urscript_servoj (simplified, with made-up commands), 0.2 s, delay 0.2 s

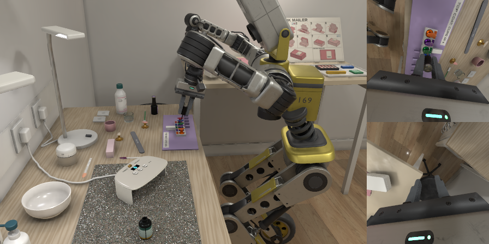R joints 100 72 -73 102 -81 115 -117, 386 -376 918, 0 0 -100, 50 87 0, 35. L joints 124 18 -110 119 100 -73 18, 365 36 834, 25 6 -97, 94 22 26, 18. Torso joints 223. Base. Camera 199 1172 1314, 13 -90 -42, -99 -15 0
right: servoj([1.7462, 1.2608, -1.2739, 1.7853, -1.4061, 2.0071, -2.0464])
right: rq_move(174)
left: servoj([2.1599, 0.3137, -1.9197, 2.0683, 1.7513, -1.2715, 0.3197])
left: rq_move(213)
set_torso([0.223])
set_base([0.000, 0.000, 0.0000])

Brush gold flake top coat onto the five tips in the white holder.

right: servoj([1.7461, 1.2608, -1.2739, 1.7856, -1.4067, 2.0061, -2.0464])
left: servoj([2.1748, 0.2978, -1.9245, 2.0994, 1.7539, -1.2556, 0.3601])
left: rq_move(255)
